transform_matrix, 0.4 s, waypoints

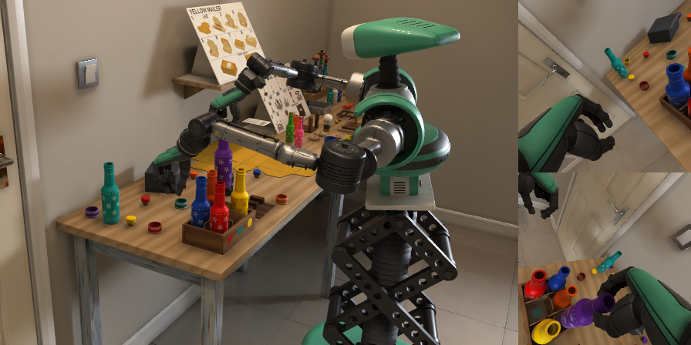R 508 74 307, 0 0 -100, 92 39 -1, 23, tips 15 27 124, 25 66 125, 7 64 126, -10 43 56, -22 42 51. L 553 379 242, 1 0 -100, -93 36 -1, 13, tips 15 -33 124, 24 -61 125, 6 -61 125, -10 -40 66, -21 -40 59. Base. Camera 97 1654 822, 17 -92 -36, -98 -20 5
right matrix: -0.390 0.921 -0.005 0.508 0.921 0.390 -0.001 0.074 0.001 -0.005 -1.000 0.307; gripper: 0.023; thumb: 0.015 0.027 0.124; index: 0.025 0.066 0.125; middle: 0.007 0.064 0.126; ring: -0.010 0.043 0.056; little: -0.022 0.042 0.051
left matrix: -0.363 -0.932 0.006 0.553 -0.932 0.363 -0.003 0.379 0.000 -0.006 -1.000 0.242; gripper: 0.013; thumb: 0.015 -0.033 0.124; index: 0.024 -0.061 0.125; middle: 0.006 -0.061 0.125; ring: -0.010 -0.040 0.066; little: -0.021 -0.040 0.059
base: 0.000 0.000 0.000

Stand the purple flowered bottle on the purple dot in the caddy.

right matrix: -0.390 0.921 0.004 0.508 0.921 0.390 0.013 0.072 0.011 0.009 -1.000 0.233; gripper: 0.008; thumb: 0.018 0.049 0.117; index: 0.023 0.054 0.122; middle: 0.006 0.053 0.121
left matrix: -0.363 -0.932 0.006 0.553 -0.932 0.363 -0.002 0.379 0.000 -0.007 -1.000 0.242
